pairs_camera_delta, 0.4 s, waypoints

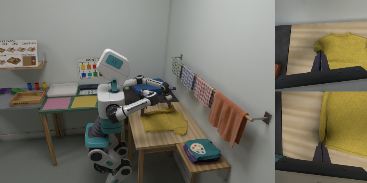R 45 213 1818, -5 80 59, 18 59 -79, 4. L 318 151 1858, 28 77 57, 33 48 -81, 4. Base. Camera 1024, 2 -90 -44

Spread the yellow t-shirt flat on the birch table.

R: position x=+4 y=+6 z=-16 rotation rx=+4.4 ry=-0.4 rz=+1.2 grip=-1 | L: position x=+8 y=+18 z=-39 rotation rx=+1.3 ry=+9.5 rz=+4.8 grip=+2 | base forward=+0 left=+0 turn_left=+0.0
